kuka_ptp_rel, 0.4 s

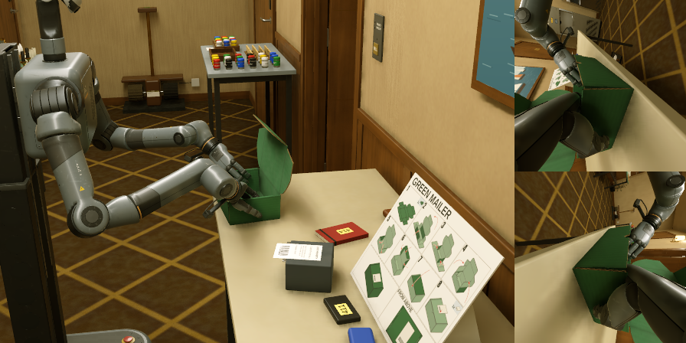R joints 8 27 -21 107 51 -52 -86, 588 -124 828, 70 4 -71, -8 100 -2, 4, tips 15 39 122, 25 58 123, 6 59 123, -14 59 121. L joints 5 30 -29 114 31 -46 -62, 568 114 838, 70 8 -71, -12 99 0, 23, tips 17 -35 123, 26 -77 125, 6 -72 124, -14 -66 121. Torso joints 663. Base. Camera 376 -1782 1605, 12 93 -36, 99 -14 -2

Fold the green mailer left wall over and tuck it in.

R: GRIP(0.0)
L: GRIP(3.4)
L: SET_thumb({thumb_x 3.1, thumb_y -23.4, thumb_z -9.7})
L: SET_index({index_x -0.7, index_y 13.1, index_z -2.8})
L: SET_middle({middle_x 0.0, middle_y 6.2, middle_z -1.8})
L: SET_ring({ring_x 0.0, ring_y -3.0, ring_z 0.2})
